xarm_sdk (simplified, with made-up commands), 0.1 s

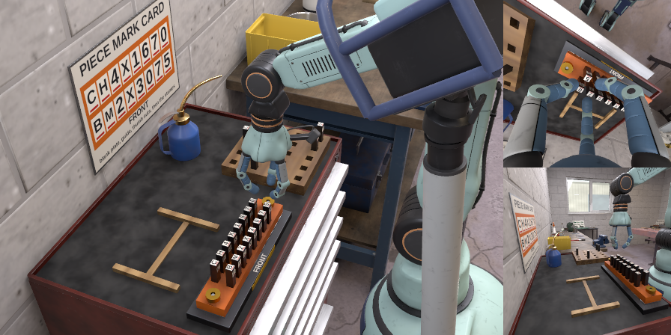R 294 10 143, 0 3 -100, -2 100 3, 30, tips 0 -24 147, 20 11 147, -19 11 147. Base. Camera -55 838 933, 32 -70 -64, -92 -40 -2
arm.set_servo_cartesian([294.5, 9.6, 142.5, 178.1, 0.0, -178.9])
arm.set_gripper_position(178)
arm.move_thumb(0.0, -23.6, 146.9)
arm.move_index(19.9, 11.0, 146.9)
arm.move_middle(-19.4, 11.2, 146.9)
base.move(0.0, 0.0, 0.0)

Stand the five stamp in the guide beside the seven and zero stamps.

arm.set_servo_cartesian([301.7, 9.7, 171.4, 178.1, -0.1, -178.9])
arm.set_gripper_position(513)
arm.move_thumb(0.0, -51.6, 147.0)
arm.move_index(45.4, 26.5, 146.8)
arm.move_middle(-45.9, 26.7, 146.9)
